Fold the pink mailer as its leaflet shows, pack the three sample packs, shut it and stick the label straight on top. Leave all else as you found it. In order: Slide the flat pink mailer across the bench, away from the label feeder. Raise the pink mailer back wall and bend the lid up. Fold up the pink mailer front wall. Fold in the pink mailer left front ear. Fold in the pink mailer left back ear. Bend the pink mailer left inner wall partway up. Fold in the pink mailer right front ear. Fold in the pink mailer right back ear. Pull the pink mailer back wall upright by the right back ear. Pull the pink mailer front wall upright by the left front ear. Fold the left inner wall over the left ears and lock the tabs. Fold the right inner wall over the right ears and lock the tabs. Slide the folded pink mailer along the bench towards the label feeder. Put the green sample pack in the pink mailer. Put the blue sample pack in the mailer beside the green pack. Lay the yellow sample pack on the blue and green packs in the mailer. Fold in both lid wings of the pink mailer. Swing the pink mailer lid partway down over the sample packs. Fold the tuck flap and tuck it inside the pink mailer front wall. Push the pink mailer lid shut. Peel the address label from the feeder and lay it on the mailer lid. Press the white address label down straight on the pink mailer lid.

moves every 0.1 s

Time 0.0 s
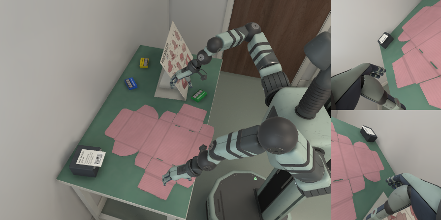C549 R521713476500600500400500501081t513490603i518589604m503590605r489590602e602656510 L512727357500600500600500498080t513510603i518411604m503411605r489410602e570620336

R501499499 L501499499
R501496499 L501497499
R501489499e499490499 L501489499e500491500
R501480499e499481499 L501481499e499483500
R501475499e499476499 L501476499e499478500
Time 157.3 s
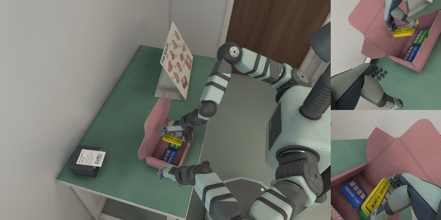C549 R509726407498600499406499535081t512487602i517589604m503587606r489587603e561639442 L507726357500600500580500441067t512501604i518421605m503420606r489420602e545643284

R502502507501504498500e495517508
hold
hold
R502499500
hold
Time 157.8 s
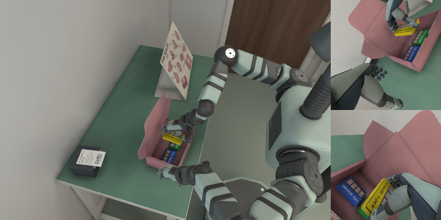C549 R509726408500600500408500538081t512487602i517589604m503587606r489587603e560643444 L507726357500600500580500441067t512501604i518421605m503420606r489420602e545643284

R502500501t500510503i500498501m500495501r501497501
R501510501t500509503i500499501
R500524500i500499500r501498500
R499535500t500508502m500495500r500498500
R498539500500501501500t499507502
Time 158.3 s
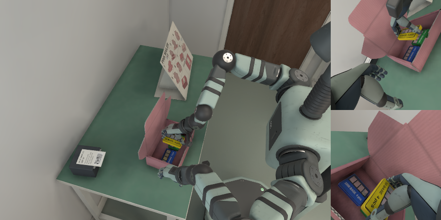C549 R509735408500600500408500538081t513487602i518590604m503587606r490587603e558648443 L507726357500600500581500441067t512501604i518421605m503420606r489420602e545643284

R499535500i500499500m500496500
R500527500t500508503i500501500m501498500
R501518501i500501499
R502515501e498514499
R502511500m500497500e499513501
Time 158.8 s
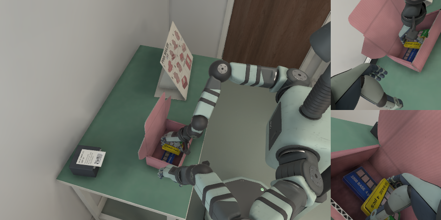C549 R508749408500600500408500539081t513486602i518590604m503587606r489587603e556658440 L507726357500600500580500441067t512501604i518421605m503420606r489420602e545643284

R501507500e499508499
R501503501
hold
R501502501
hold
R501499501
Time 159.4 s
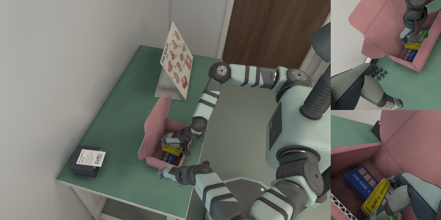C549 R508751408499600500408499539081t513486602i517590604m503587605r489586603e556659441 L507726357500600500581500441067t512501604i518421605m503420606r489420602e545643284

hold
hold
hold
hold
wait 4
R501501500t500505502m500499500r500499500 L499496503500505501500t501498500i500502500m500502500r500502500
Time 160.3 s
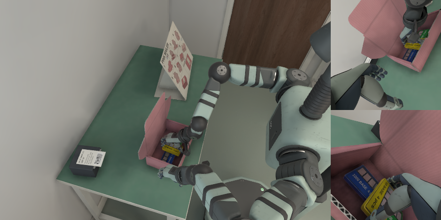C549 R508751408500600500408500539081t513486602i517590604m503587605r489586603e556659441 L507726357500600500580500441067t512501604i518421605m503420606r489420602e545643284

R501502500t500501500m500499500r500499500 L497493505500510502500t501495501m500501500
Rt500499500i500501500m500501500r500501500 L494491508500516503500t500498500i500501500r500501500
Ri500502499 L493489509500519503500m500501500
R502499501t500499500m500502500r500502500 L491487511500523504500
R502495501i500503499m500502500r500502500 L490485512500526505500t500501500
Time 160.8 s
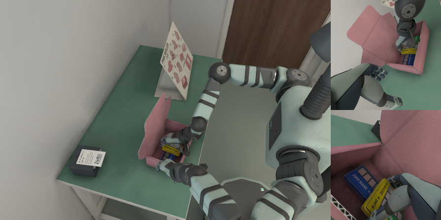C549 R508751408500600500408500539081t513483601i517590604m503588605r489588603e556659440 L504722360495600501560504420064t512498605i518422605m503422606r489422602e546643283

R502487501t500497497i500509495m500505498r500504498 L489484513500528505500
R501477500t500495496i500512493m500509495r500508496 L488482514500530505500
R501464500t500497498i500508496r500508496 L488481515500532506500
R501455501t501500499i501504497r500506497 L487481516500533506500
R502457501500499500500r500503498 L487481516500534506500
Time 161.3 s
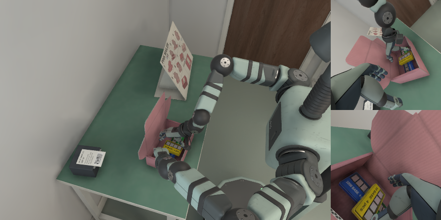C549 R508737408499600500408499539081t513480598i517599600m503597601r489596599e558649442 L496713368487599506508507401064t512499605i518422605m503422606r489422602e542639289

R503464502500498500500t500501501 L487480516500535506500
R507472505501493500500e508483515 L487481515500534506500
R511477508502488501500i500503498 L487482515500533506500
R515482512502481502500 L488482515500532506500
R518484515503476503500 L488482515500531505500
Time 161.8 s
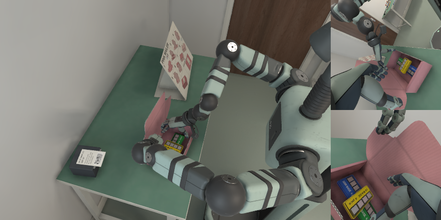C549 R512723411498600502403497522081t513481599i518597601m503597601r489598597e563639452 L488703376483597516448505415064t512499605i518422605m503422606r489422602e535634307

R520486519504472503500 L490484513500528505500
R521487520504469503500e531498555 L490485512500526505500
R521488521504467503500e537506559 L491488510500522504500
R521489521504466503500e541510555 L493489509500519503500
R518488521504466503500e542512548 L495491506500515503500
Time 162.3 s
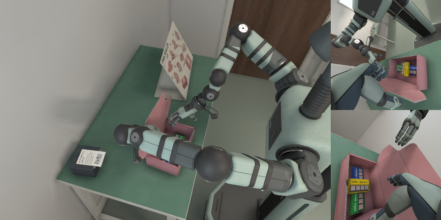C549 R522716421490599506406492467081t513481599i518597601m503597601r489598597e581637480 L482696382484596524416500446064t512499605i518422605m503422606r489422602e531636327

R514488519504467503500e539512538 L497493504500511502500
R509487518504469503500e532510527 L499497501500506501500
R503486517504472503500e524507518
R498485516504472503500
R494485517504472503500
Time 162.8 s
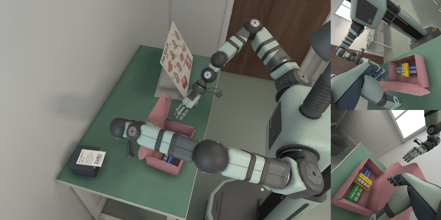C549 R525709431481598504438491422081t513481599i518597601m503597601r489598597e596641493 L481695383485595526411498455064t512499605i518422605m503422606r489422602e531638331

R490484518504471503500
R488483518504470503500
R486483516504470503500
R485484516504471503500
R484485515504473503500
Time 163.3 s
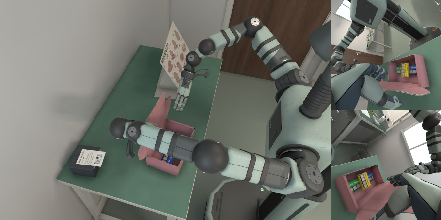C549 R517701440474597499487495401081t513481599i518597601m503597601r489598597e593637490 L481695383485596526411498455064t512499605i518422605m503422606r489422602e531638331

R484486514503475503500
R485487512503477502500
R487489511503480502500
R489490508502485502500
R492493505502489502500
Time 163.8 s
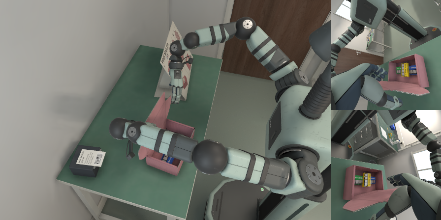C549 R509695447472596493525500403081t513481599i518597601m503597601r489598597e583632478 L481695383485595526411498455064t512499605i518422605m503422606r489422602e531637331

R497496503
hold
R502500500500500500500
hold
R501500499
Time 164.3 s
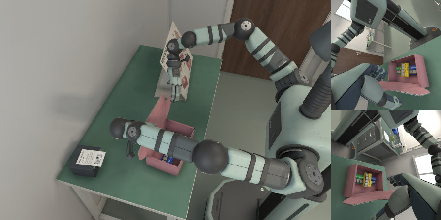C549 R508694448471596493530502405081t513481599i518598600m503597601r489598597e581631476 L481695383485595526411498455064t512499605i518422605m503422606r489422602e531637331

hold
hold
L502500498
Ri500502498
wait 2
R501501500t500506503i500494503m500499501r500499501 L501501500
R500503500t500509504i500488505m500496503r500496503 L500503500
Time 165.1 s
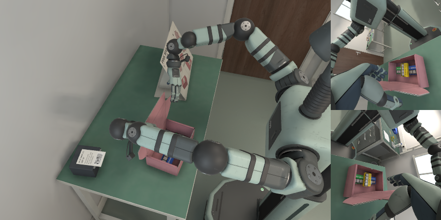C549 R508694447471596493530502405081t513482600i517596601m503597601r489598598e581632476 L481695383485595526411498455064t512499605i518422605m503422606r489422602e531637331

R500506501t500512505i500485504m500492505r500492505 L500505500
R499507501t500512503i500486502m500490504r500490504 L499507500
R499507501t500512502i500495500m500488502r500489502 L499507500
R499508500i500497499m500488500r500489500 L499508500
R500508500t500503500i500499500m500495500r500495500 L499508500
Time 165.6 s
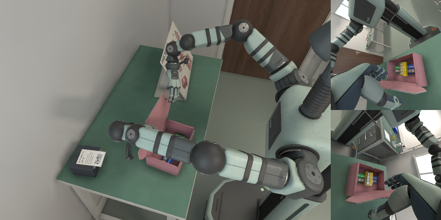C549 R507698448472596493530502405070t513499605i517580605m503583605r489584602e579634476 L479699383485595526411498455064t512499605i518422605m503422606r489422602e530640332

R500507500t500502500m500496500r500495500 L499507500
R499505500t500502500i500497500m500499500r500497500 L499505500
R500503500t500505500i500496500m500498500 L500503500
R501501500t499500500i501500500m500498500 L501502499
Ri500502500 L502500499
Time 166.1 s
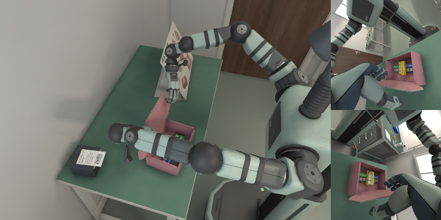C549 R506701448471596493530502405062t513503605i518575605m503579605r489579602e578635476 L478702384485596526411498455064t512499605i518422605m503422606r489422602e529643333

Rt500498500i500502500
hold
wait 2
R501500498
R501499498
hold
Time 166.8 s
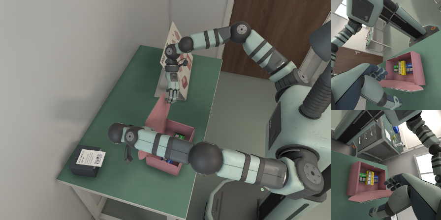C549 R506701448472596493530502405064t513501605i518577605m503578605r489579602e578635476 L478702384485595526411498455064t512499605i518422605m503422606r489422602e529643333

hold
hold
R500504499 L501503501
R499509498 L500509502
R497515498 L499515503
R495518499 L499518504
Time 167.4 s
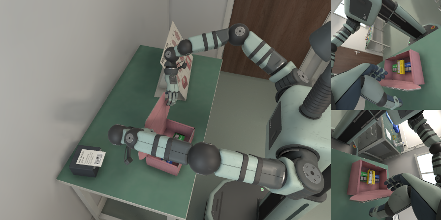C549 R505705448472596493530502405064t513501605i518577605m503578605r489579602e577637475 L478706385485596526411498455064t512499605i518422605m503422606r489422602e528646335

R497516498499502500500 L500515504501497500500
R501511497497506500500 L503511502502493499500
R505506495494515501500e512515521 L507506499505485496500
R508503494491524501500e523519532 L511503499507477494500
R510501492490526501500e526521532 L514500500508474493500
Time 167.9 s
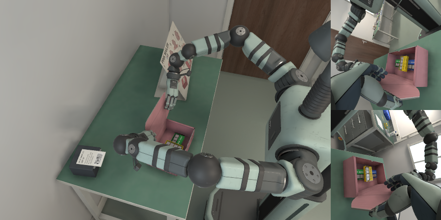C549 R505710445469595491505492400064t512501605i518577605m503578605r489579602e581644483 L480711386484594529425508434064t512499605i518422605m503422606r489422602e528646326

R510500490490525501500e526517527 L515499501507475494500
R507499487491524500500e521515520 L515499503507476494500e505507462
R505499485491523500500t501501500r500499500 L515499506506478494500e505510467
R502500482492520499500i500499500r499499500 L515500510504480493500t502496501r499500500e503511478
R501500480493517497500t502507501i500496500m500498500r499496500 L514500514503483493500t502494501i500502500r500503500
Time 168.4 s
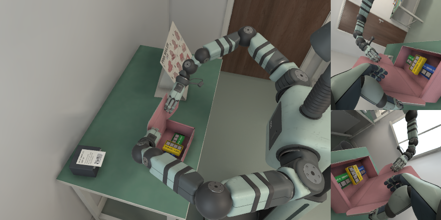C549 R508710438466593490466478409067t511498604i518577605m503578605r490577602e592651494 L487710389483594531459522411067t511502604i518422605m503422606r490422602e531648307

R499500480495510496500t502508501r499495500 L513500515502490493500t501491501i500503500m500501499r500505500
R498500481497503497500 L512500515500497495500t501492501
R497500483498500497500t501502500i500503500m500501500r500504500 L511500513499500497500m500501500
R498500487t501503500 L509500511499500498500t501498500i500498500m500499500r500496500
R499500492 L505500507t501498500
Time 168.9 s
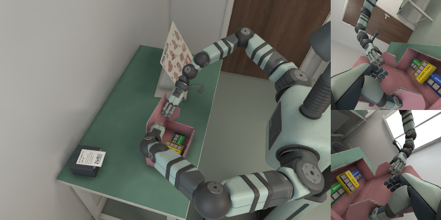C549 R507710431470595488459476412066t512498604i518577605m503577605r489577602e589651492 L492710395487595529467524409065t512501604i518424605m503423605r490425602e531649307

R500499496500499500500 L503500503500501499500
Rt501504501
Rt501505501 L501500500t501496501
Rt500504501i500498500m500498500r500498500 L502500501t501497501i500502500m500502500r500502500
R501499496t500502500i500495500m500495500r500495500 L505500504i500505500m500505500r500505500
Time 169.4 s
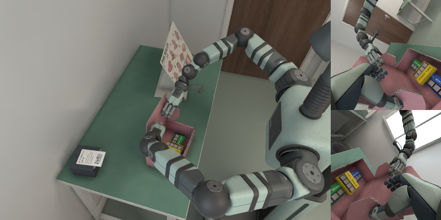C549 R507710430471595488459476412065t513499604i518576605m503577605r489577602e588651491 L492711396488595529466524409066t512502604i518424605m503423605r490423602e530649308

R500498493t500501500i500495500r500495500 L507499506t501498500
R500498494i500495500m500495500r500495500 L506499505t501499500i500505500m500505500r500505500
Ri500495500m500495500r500495500 Li500505500m500505500r500505500
Ri500495500m500495500r500495500 L502499500i500505500m500505500r500505500
Ri500495500m500495500r500495500 Li500505500m500505500r500505500
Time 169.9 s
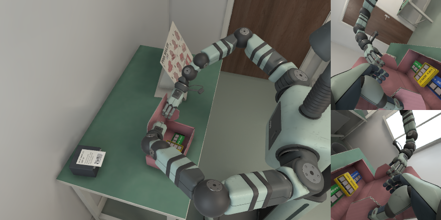C549 R507709428471595488459476412059t513497604i517568605m503569605r489569602e588651491 L494710397488595529466524409060t512504604i518432605m503431605r490431602e530648308

Ri500495500m500495500r500495500 Li500505500m500505500r500505500
Ri500495500m500495500r500495500 Li500505500m500505500r500505500
Ri500495500m500495500r500495500 Li500505500m500505500r500505500
Ri500495500m500495500r500495500 Li500505500m500505500r500505500
Ri500495500m500495500r500495500 Li500505500m500505500r500505500
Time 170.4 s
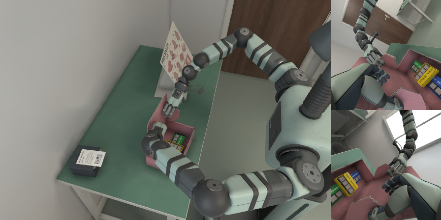C549 R507709428471595488459476412052t513497604i517561605m504561605r489562602e588651491 L494710397488595529466524409052t512504604i518439605m503438605r490439602e530648308

Ri500495500m500495500r500495500 Li500505500m500505500r500505500
Ri500495500m500495500r500495500 Li500505500m500505500r500505500
Ri500495500m500495500r500495500 L501500499i500505500m500505500r500505500
Ri500495500m500495500r500495500 Li500505500m500505500r500505500
Ri500495500m500495500r500495500 Li500506500m500505500r500505500
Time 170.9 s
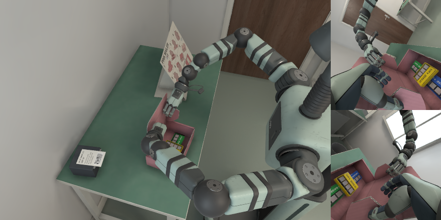C549 R507709428471595488459476412044t513497604i517553605m504554605r489554602e588651491 L493711397488595529466524409044t512503604i518447605m503446605r490446602e530648308

Ri500495500m500495500r500495500 Li500506500m500505500r500505500
R502499500i500495500m500495500r500495500 Li500506500m500505500r500505500
Ri500495500m500495500r500495500 Li500506500m500505500r500505500
Ri500494500m500495500r500495500 Li500506500m500505500r500505500
Ri500494500m500495500r500495500 L501499499i500506499m500505500r500505500
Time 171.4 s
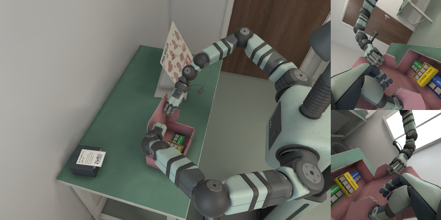C549 R507709429471595488459476412036t513498604i517546606m504546605r489547602e588651491 L493711397488595529466524409036t512503604i518455606m503453605r490454602e530648308

R501499500i500495500m500495500r500495500 Li500504499m500505500r500505500
R502499500500500499500t500510501i500496498m500499499r500495500 L501500498t501495501i500503499m500500499r500506500
R502499501t500521500i499492495m500497497r500496500 L502500498499500500500t501484501i499506497m500501498r500505500
R503500501t501532498i499488493m500495496 L502500497t502472500i499512495m501504497
R503500501t502532496i499489493 L502500497t503466497i499514493m501506497
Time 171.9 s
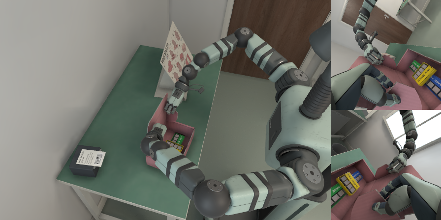C549 R508710429472595488459476412009t513516605i517533600m504540602r489541602e588651491 L493711396488595528466523409014t512489605i516466602m504458603r490460602e530648308

R503500501501499499500t502529493i499492496m501493498r500499500 L501500497t503472496
R504500501t502526491i498489495m501490498r500498500 L501500497499500500500t503472491i499510495m501512498r500501500
R504500501i498487493 L501500496t502475491i499511493
R504500502500500499500i497486492 L502500497499500499500i498513492
R504500502t501525491i497485491 L502500497499501499500t502477492i498515491m500503499
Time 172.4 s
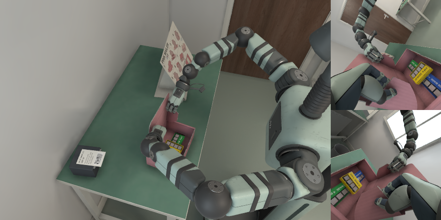C549 R509710431474596488459478411000t514521604i517533602m504531601r489539602e589650492 L493711394489596527466522408000t513479604i517467602m504469602r490461602e531648307

R503500501500500499500 L502500497t502475491
R504500501t501526490 L502500497
R504500501501499499500t502526490 L502500497499500500500
R504500501 L502500497t503474491m500502498
R503500500 L502500498
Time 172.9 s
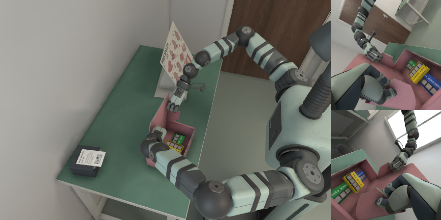C549 R510711432475596489459480411000t513521604i517532602m504532602r489539602e590650492 L494712392489596525466520408000t512479604i517468601m504469602r490461602e531647307

R503500500 L501500498500501499500
R502500500500500499500
L501500499499500500500
hold
Rt503525491m501496498 L502499500
Lt505475491m501504497
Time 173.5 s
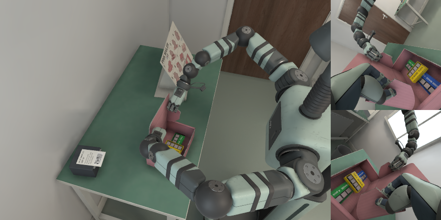C549 R511711432476597489459480411000t513521604i517532602m504532602r489539602e590650492 L493712391490597524466519408000t511479604i517468601m504468602r490461602e531647307

hold
hold
R506502498501500503500 L506501498502500503500
R511504496502500507500i498486491m501496497 L511504496503500506500
R516507494504499510500t503522493i498487492m501497498 L516507494504500509500
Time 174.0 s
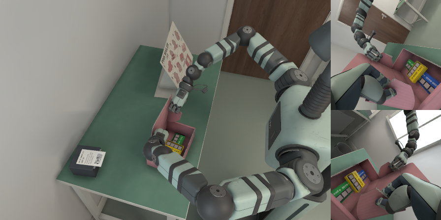C549 R513712431470595492460479411000t512521604i517532602m504532602r489539602e592650493 L496713391485595527465520409000t512479604i517468601m504468602r490461602e532647304

R518510492505499511500t503516496i498490494m500498499e511512509 L518509493505501512500t504482495i498510494m500502499
R518512492505500512500e511512508 L518512492506501512500t504481494i498511493
R517514493505500512500t503519494m500498498e510512507 L517514493506500512500t504483495i498510494
R516516493505500512500t504523493i498489493m500497498 L516515493505500512500t504484496
R516517493505500513500t505525491i498488492m501496497 L516517494505500513500t505481494i498511493m500503498
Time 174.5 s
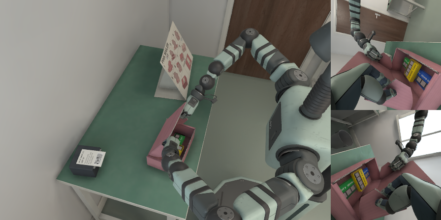C549 R521719428450586500465480409000t511521604i517532601m504532602r489539602e598656498 L503720387464586535460520411000t511480604i517468601m504468602r490461602e536651292

R516519493505500513500t505526490i498487491 L516519494506500513500t505477493i498512492
R515520493505499513500 L515519494506500513500t505480494i498511493
R513520494505499513500t505525491i498486490 L513519495505500512500t506478493i498512492
R511521495505500512500 L511520496505501512500t506475491i498514491m501504497
R509522496505500511500 L509521497505501511500
